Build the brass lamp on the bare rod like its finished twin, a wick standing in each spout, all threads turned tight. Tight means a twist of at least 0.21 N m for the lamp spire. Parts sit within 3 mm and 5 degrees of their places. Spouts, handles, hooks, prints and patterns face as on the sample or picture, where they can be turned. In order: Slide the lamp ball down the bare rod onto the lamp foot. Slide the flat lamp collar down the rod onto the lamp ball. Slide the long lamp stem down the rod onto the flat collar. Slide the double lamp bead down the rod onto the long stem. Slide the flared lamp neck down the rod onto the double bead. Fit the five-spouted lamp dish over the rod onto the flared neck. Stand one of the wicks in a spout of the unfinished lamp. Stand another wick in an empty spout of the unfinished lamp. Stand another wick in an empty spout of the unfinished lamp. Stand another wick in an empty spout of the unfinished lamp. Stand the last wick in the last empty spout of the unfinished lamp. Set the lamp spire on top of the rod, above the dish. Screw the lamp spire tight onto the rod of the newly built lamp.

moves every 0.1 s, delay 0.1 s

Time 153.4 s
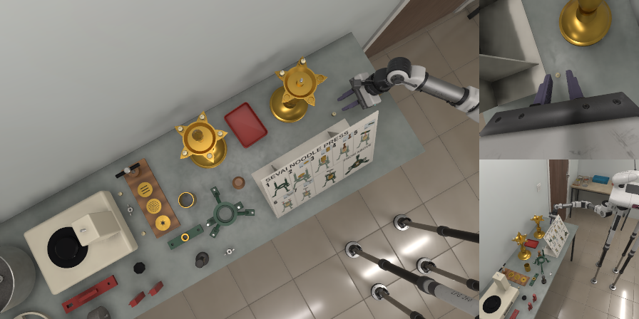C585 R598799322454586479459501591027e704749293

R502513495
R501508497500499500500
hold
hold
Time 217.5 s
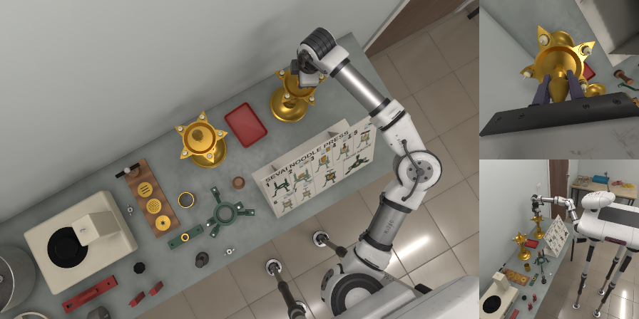C585 R554748330504600499483500401030e605692258

hold
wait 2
R500500501500500500511
hold
hold
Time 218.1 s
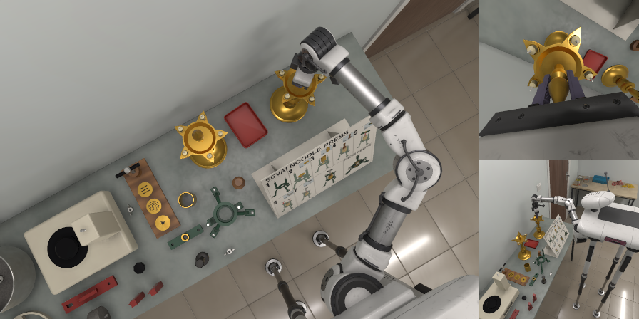C585 R554748330503600499462500408030e605692258

hold
hold
hold
R500500500500487500500
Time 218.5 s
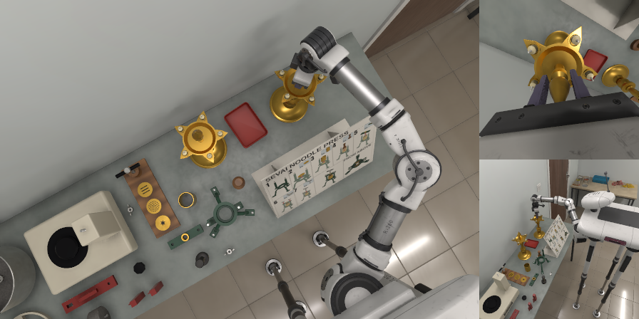C585 R554748330503600499462500408041e605692258

R500501500500465500500
R500501500500449500500
R500500500500443500500
R500499500500442500500
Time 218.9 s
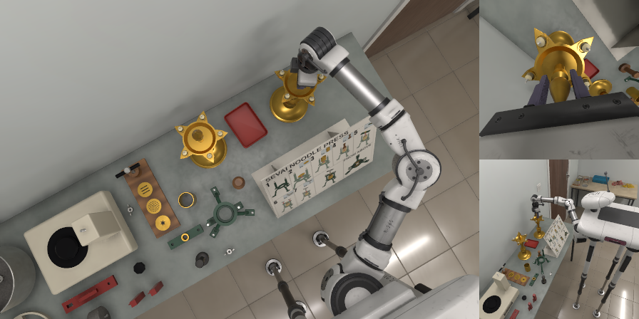C585 R554749330503600499513499401041e606695259

R501500500500442500500
R501500500500443499500
R500500500500443499500
R499500500499442500500
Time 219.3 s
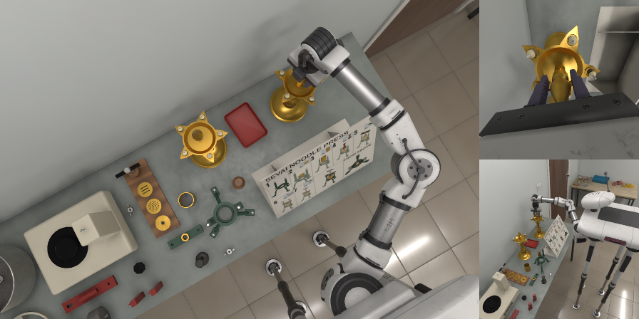C585 R554748330504600500582497442041e607698260

R500500500499442500500
R501500501500442500500
R501500500500442500500
R500500500500442500500
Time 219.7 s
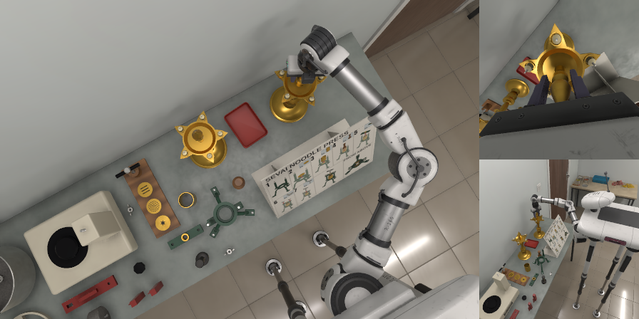C585 R554748330504600500598497522041e608701261

R500500500500442499500
R500500500500443499500
R500500500499443500500
R500500500499442500500
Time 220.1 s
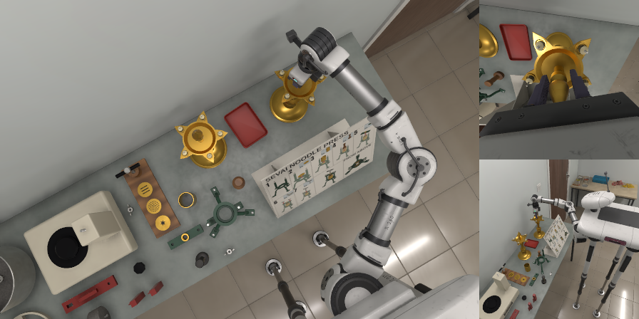C585 R554748330504600500559497581041e608703261

R500500500500442500500
R500500500500442500500
R500500500500442499500
R500500500500442499500
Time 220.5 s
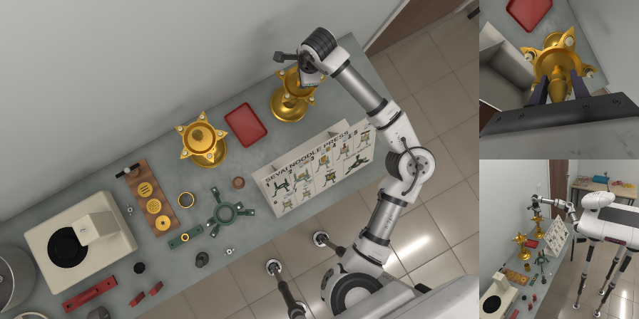C585 R554748330503600500470501595041e608706262

R500500500499442500500
R500501500499443500500
R500501500500443500500
R500500500500442500500
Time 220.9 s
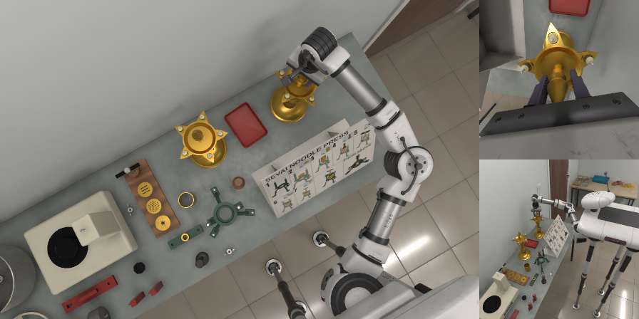C585 R554749330503600500410503543041e608708262

R501499500500442499500
R500500500500454499500
R500501500500476500500
hold
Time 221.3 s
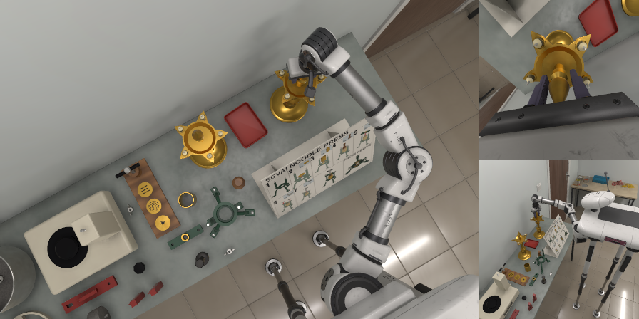C585 R554748330503600500404503473041e608709262

hold
R500499500500501500483
hold
hold
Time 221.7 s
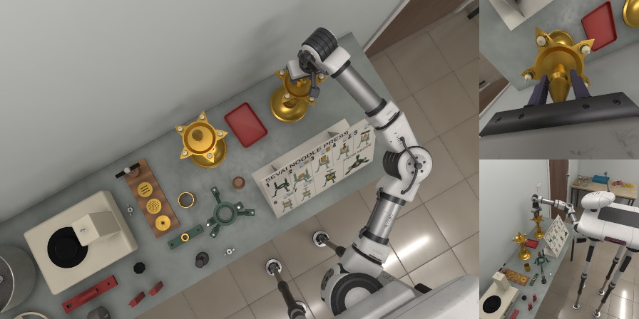C585 R554748330503600500404503472041e609709262

hold
hold
hold
hold
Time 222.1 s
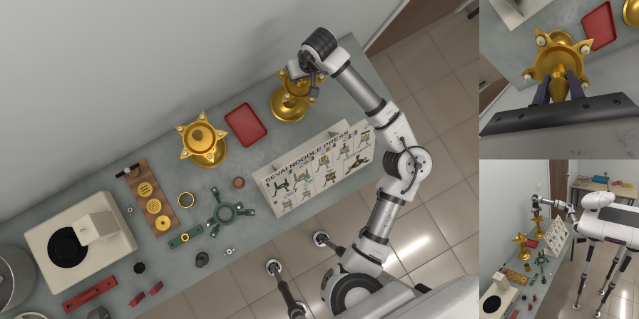C585 R554748330503600500404503472031e609709262

hold
R500500500500512500490
R500501500500534500500
R500501500500551500500
R500501500500558500500
